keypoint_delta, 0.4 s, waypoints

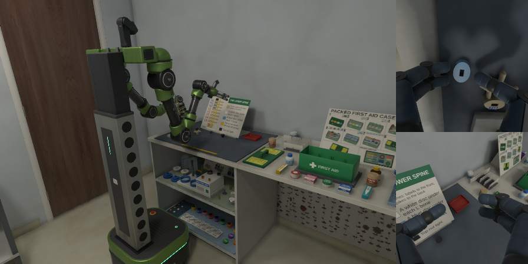R 181 378 1812, 88 47 10, 16 -11 -98, 49, tips 0 -34 130, 12 32 131, -12 32 131. L -152 691 2203, 0 100 -1, 74 0 -68, 35, tips 0 27 129, 12 -26 131, -12 -26 130. Base. Camera 1507, -2 32 95, 100 6 0

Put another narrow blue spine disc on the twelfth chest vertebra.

R500500500t500500500i500500500m500500501 L499510500504499497497499503t500500500i500500500m500500500 B500500500
